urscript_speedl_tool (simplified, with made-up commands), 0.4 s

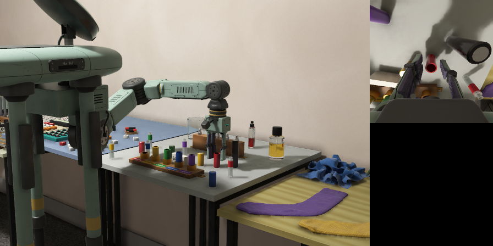R 123 462 1732, 0 100 0, 75 0 -67, 41. Base. Camera 512, 0 19 98, 100 0 0

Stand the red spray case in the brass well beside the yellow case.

speedl(in_tool([0.000, 0.000, 0.001, 0.00, 0.00, 0.00]), a=5)
rq_move(254)
set_base([0.000, 0.000, 0.000])
